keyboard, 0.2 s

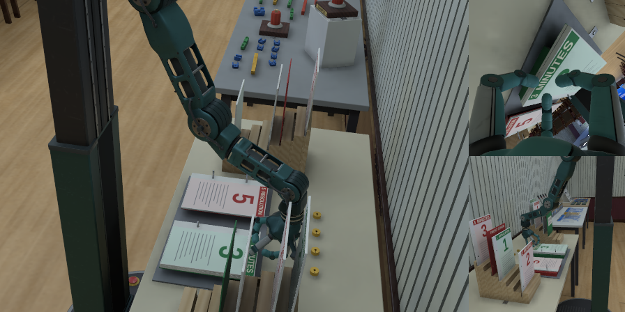R 122 1098 1143, -57 82 9, -81 -57 12, 31, tips 0 -23 136, 21 12 137, -21 12 136. Base. Camera 1900, 3 57 82, 100 -6 0

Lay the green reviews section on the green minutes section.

> d15 r18 s3 l3 x1
